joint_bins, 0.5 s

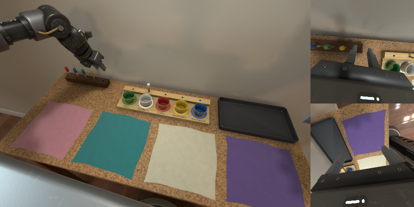R joints 134 50 -121 132 -75 23 -103, 400 -330 1093, 0 0 -100, -100 -1 0, 110. L joints 96 56 -102 86 -61 -6 114, 638 451 978, 42 -4 -91, -9 -100 1, 31. Torso joints 757. Base. Head 16 51. Camera 124 21 1447, 61 17 -78, 27 -96 0

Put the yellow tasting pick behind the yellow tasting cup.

130 128 128 127 127 130 127 255 126 135 115 102 144 141 109 72 125 128 128 128 128 128
